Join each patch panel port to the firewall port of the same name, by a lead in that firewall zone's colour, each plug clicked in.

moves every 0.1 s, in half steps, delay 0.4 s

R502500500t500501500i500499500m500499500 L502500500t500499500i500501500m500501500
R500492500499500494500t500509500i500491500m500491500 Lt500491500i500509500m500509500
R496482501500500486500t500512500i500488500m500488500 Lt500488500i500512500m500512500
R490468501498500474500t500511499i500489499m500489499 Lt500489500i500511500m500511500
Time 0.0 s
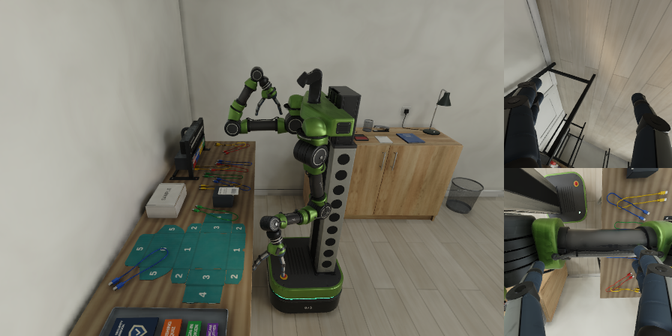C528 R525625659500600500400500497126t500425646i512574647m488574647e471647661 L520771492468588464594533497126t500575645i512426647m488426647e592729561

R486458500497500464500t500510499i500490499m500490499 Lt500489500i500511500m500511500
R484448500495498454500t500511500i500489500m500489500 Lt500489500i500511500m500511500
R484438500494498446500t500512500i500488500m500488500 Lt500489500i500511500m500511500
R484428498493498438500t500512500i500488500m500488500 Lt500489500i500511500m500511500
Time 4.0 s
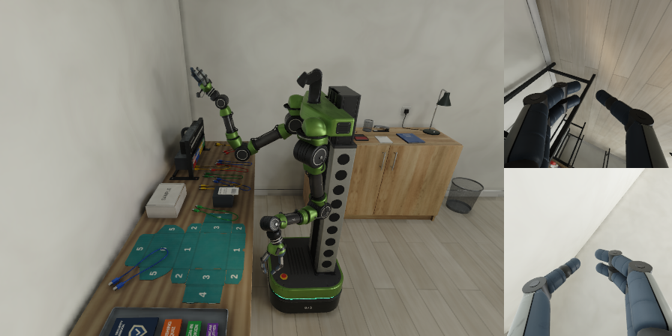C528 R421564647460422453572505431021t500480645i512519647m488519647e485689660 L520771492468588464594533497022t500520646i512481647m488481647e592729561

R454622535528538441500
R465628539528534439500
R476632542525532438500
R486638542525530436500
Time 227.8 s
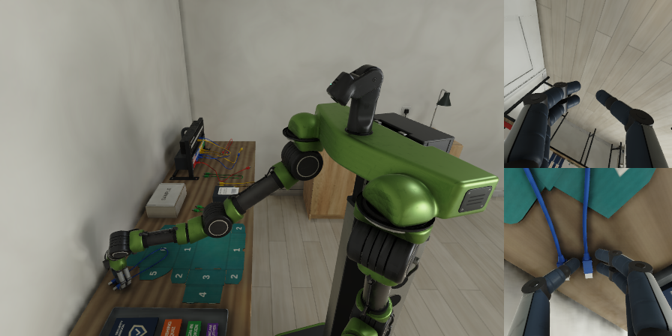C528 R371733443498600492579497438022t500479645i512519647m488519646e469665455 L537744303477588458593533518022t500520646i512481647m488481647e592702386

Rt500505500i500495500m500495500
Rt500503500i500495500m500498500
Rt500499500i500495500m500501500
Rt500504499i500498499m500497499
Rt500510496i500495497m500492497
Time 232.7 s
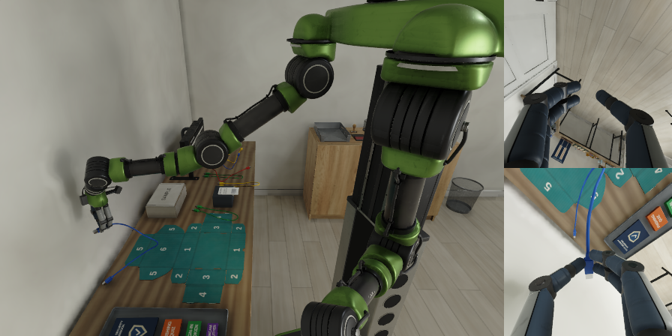C528 R371660443498600492579497438006t500488645i512510646m488513647e469593455 L537672303477588458593533518022t500520646i512481647m488481647e592630386

hold
R506490500498502500500
R508482501496504500500
R512470503494506500500
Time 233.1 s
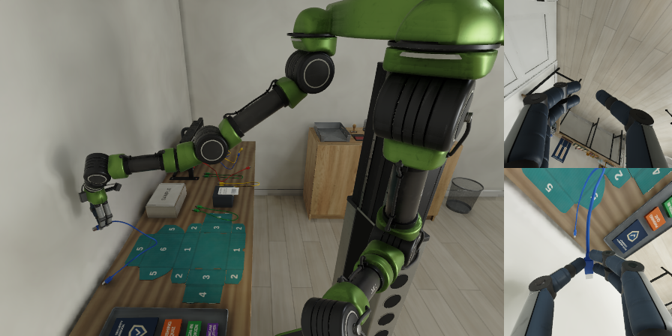C528 R371658443498600492579497438006t500488645i512510646m488513647e469590455 L537670303477588458593533518022t500520646i512481647m488481647e592628386

R514460505494508502500
R516448505492510501500
R520438506490512501500
R523426508486514501500
R529418510484516501500
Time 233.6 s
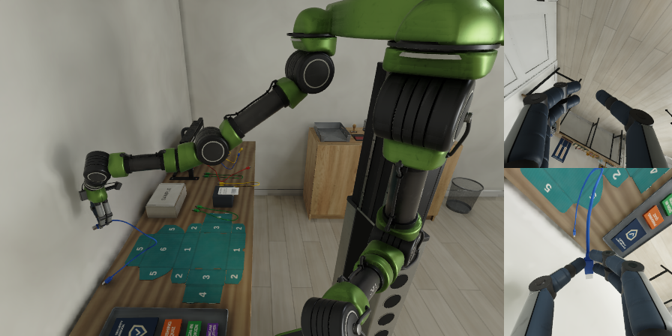C528 R371657443498600491577496437006t500488645i512510646m488513647e470592456 L537670303477588458593533518022t500520646i512481647m488481647e592628386

R535408517482518503500
R540402523480520504500
R550398530477522506500
R557398537477522506500
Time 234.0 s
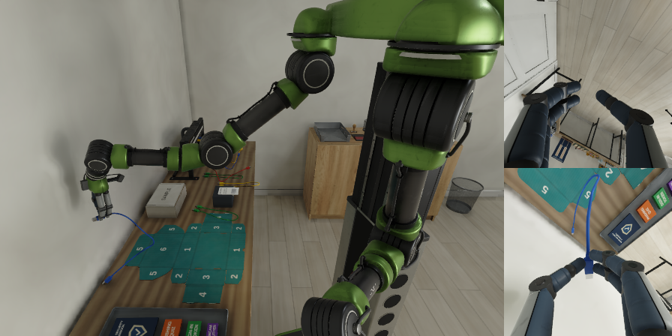C528 R374648444496599486573493433006t500488645i512510646m488513647e473596457 L537669303477588458593533518022t500520646i512481647m488481647e592628386

R565402545475522506500
R570408554477522508500
R577420562477520508500
R581428568477518510500
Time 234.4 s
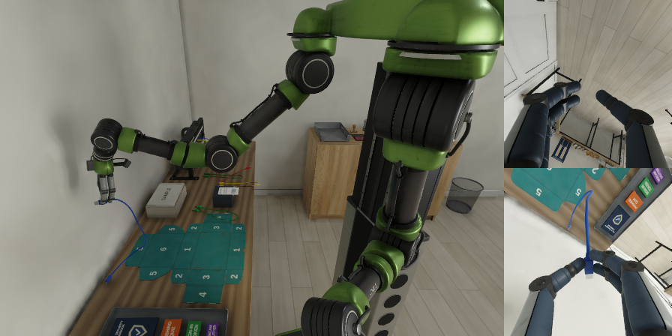C528 R379633446492597476566487426006t500488645i512510646m488513647e477601461 L537669303477588458593533518022t500520646i512481647m488481647e592628386

R586440577479516512500
R592448583481514513500
R597460590483512513500
R601468596485512515500
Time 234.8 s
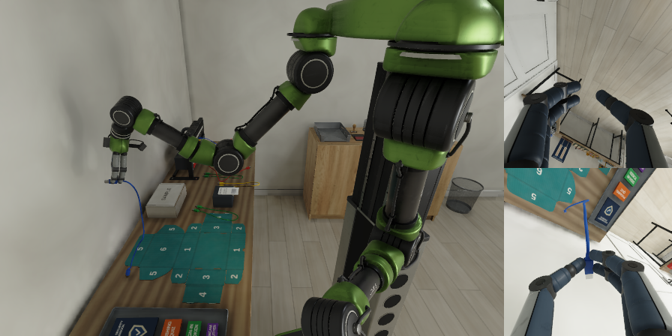C528 R389618454483592465557480421006t500488645i512510646m488513647e482607466 L537669303477588458593533518022t500520646i512481647m488481647e592628386

R605476600485510515500
R604480602487508517500
R604482602491506517500
R604482602493506517500
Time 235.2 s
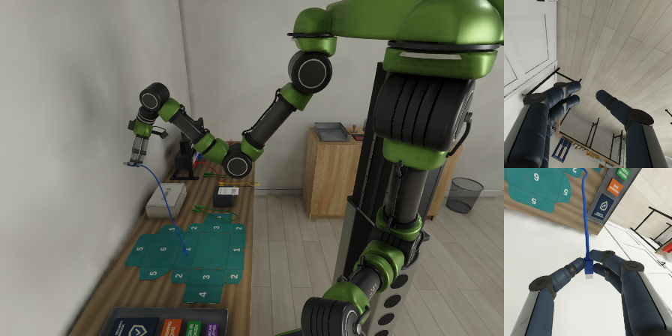C528 R403609466474586457552475418006t500488645i512510646m488513647e491614474 L537669303477588458593533518022t500520646i512481647m488481647e592628386

R605482600495504516500
R605482600497504516500 L502500500
R605482600499502516500
R607482601501502516500
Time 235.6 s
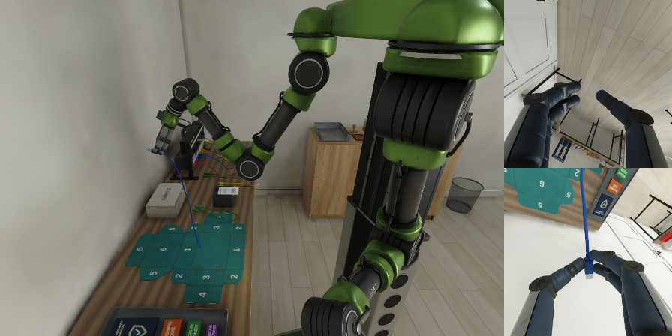C528 R419606482463580452550474418006t500488645i512510646m488513647e503621482 L537669303477588458593533518022t500520646i512481647m488481647e592628386

R607482601503500516500
R605482600505500516500
R605482598509498515500
R603484598509498513500
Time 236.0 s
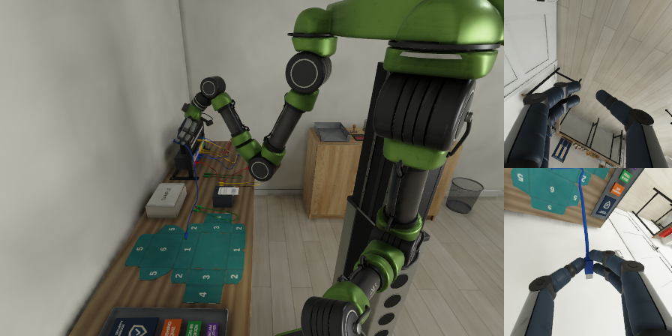C528 R435603499455575451551477417006t500488645i512510646m488513647e515626488 L537669303477588458593533518022t500520646i512481647m488481647e592628386

R599484594511498513500
R592484587509498511500
R584484579509498509500
R575486570509498509500
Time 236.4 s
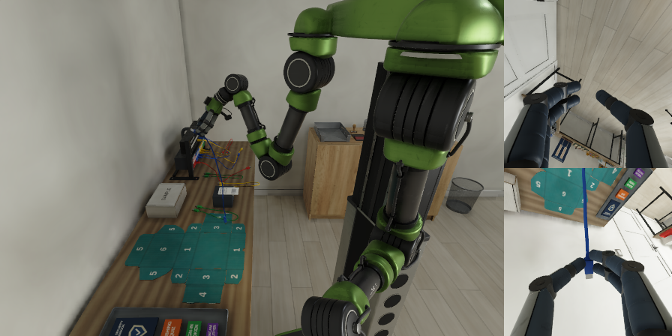C528 R451600515448571453552483417006t500488645i512510646m488513647e525627492 L537669303477588458593533518022t500520646i512481647m488481647e592628386

R565488561510498507500
R558490555510498507500
R549492546508498505500
R541492537508498503500
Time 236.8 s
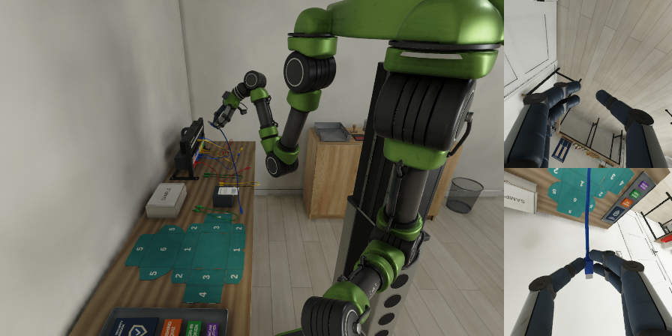C528 R466598529444570456554491416006t500488645i512510646m488513647e531628497 L537669303477588458593533518022t500520646i512481647m488481647e592628386

R532494529
R525494520504500500500
R515496511
hold
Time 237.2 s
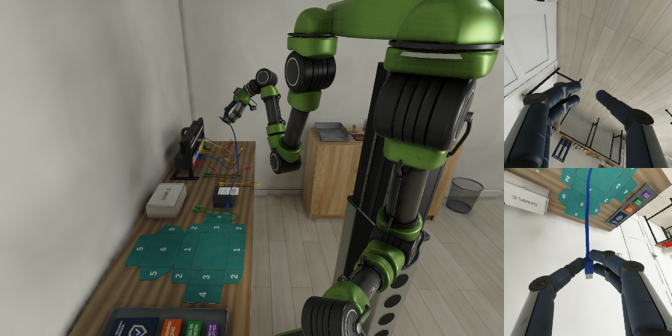C528 R475596539442570459555497417006t500488645i512510646m488513647e535627501 L537669303477588458593533518022t500520646i512481647m488481647e592628386

L502500498
hold
hold
hold
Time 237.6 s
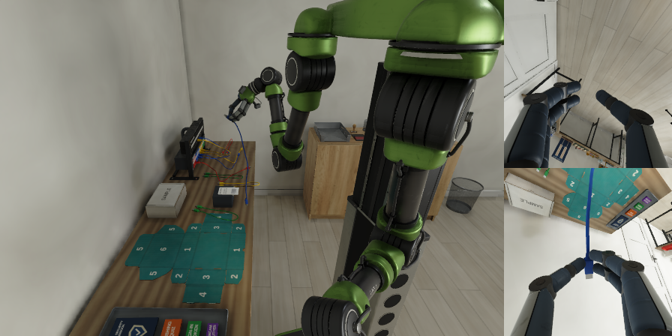C528 R479595543441571460556499417006t500488645i512510646m488513647e536626504 L537669303477588458593533518022t500520646i512481647m488481647e592628386

hold
R502498496
R502498494
hold
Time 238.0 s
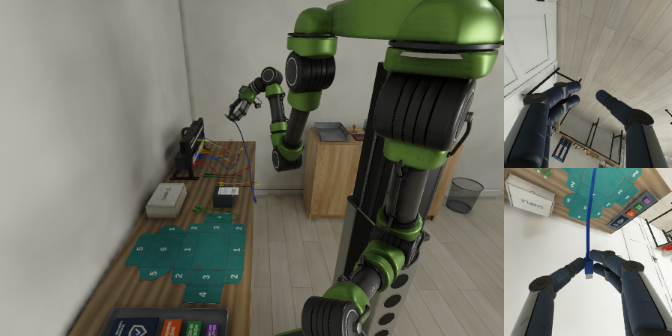C528 R479595543441571460555499417006t500488645i512510646m488513647e536626504 L537669303477588458593533518022t500520646i512481647m488481647e592628386

hold
hold
hold
hold
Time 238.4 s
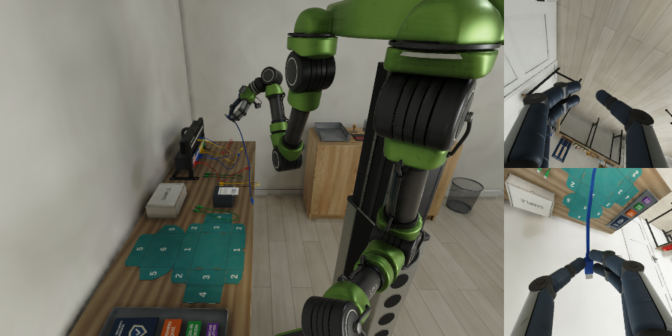C528 R479595543441571460555499417006t500488645i512510646m488513647e536626504 L537669303477588458593533518022t500520646i512481647m488481647e592628386

B500498500
B498494500
B496488500
B495482500
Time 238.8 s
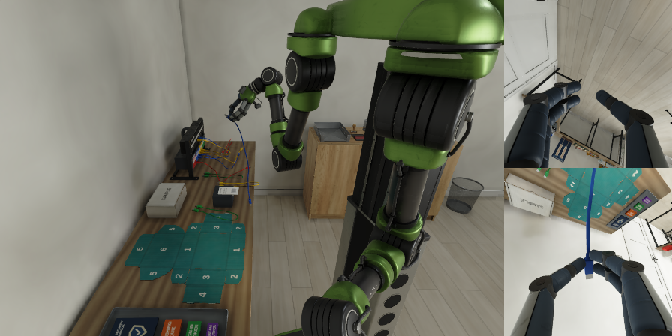C528 R479595543442571460555499417006t500488645i512510646m488513647e536626504 L537669303477588458593533518022t500520646i512481647m488481647e592628386

B494476500
B492471500
B491466500
B490462500
